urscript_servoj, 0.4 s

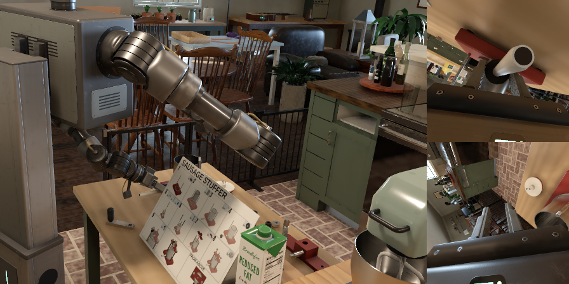R joints 43 41 -72 127 2 -85 -15, 545 -190 319, 82 0 -58, -58 0 -82, 29. L joints 33 16 -107 84 34 -40 72, 443 -28 55, 67 -46 -58, 37 89 -28, 45. Torso joints 928. Base. Camera -721 -1045 852, 77 53 -36, 59 -80 7
servoj([0.7480, 0.7157, -1.2624, 2.2171, 0.0295, -1.4776, -0.2631]) # right
rq_move(189) # right
servoj([0.5792, 0.2713, -1.8711, 1.4696, 0.5918, -0.6897, 1.2487]) # left
rq_move(152) # left
set_torso([0.928])
set_base([0.000, 0.000, 0.0000])

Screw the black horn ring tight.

servoj([0.7497, 0.7150, -1.2642, 2.2156, 0.0255, -1.4770, -0.2581]) # right
servoj([0.6139, -0.1229, -2.3275, 1.0703, 1.1789, -1.3360, 0.4608]) # left
rq_move(174) # left
